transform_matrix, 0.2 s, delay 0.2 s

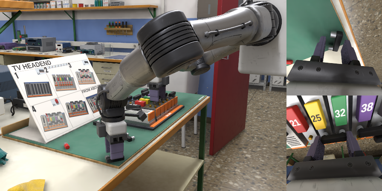R 433 20 104, -2 -1 -100, 0 -100 1, 54. L 379 442 39, 0 -1 -100, -78 63 -1, 39. Base. Camera -74 1098 417, 46 -85 -25, -88 -47 -1
right matrix: 1.000 -0.005 -0.017 0.433 -0.005 -1.000 -0.006 0.020 -0.017 0.006 -1.000 0.104; gripper: 0.054
left matrix: -0.631 -0.776 0.002 0.379 -0.776 0.631 -0.006 0.442 0.003 -0.005 -1.000 0.039; gripper: 0.039
base: 0.000 0.000 0.000

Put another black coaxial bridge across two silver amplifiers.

right matrix: 1.000 -0.005 -0.015 0.434 -0.005 -1.000 -0.004 0.020 -0.015 0.004 -1.000 0.084; gripper: 0.044
left matrix: -0.631 -0.776 0.002 0.378 -0.776 0.631 -0.006 0.442 0.003 -0.005 -1.000 0.027
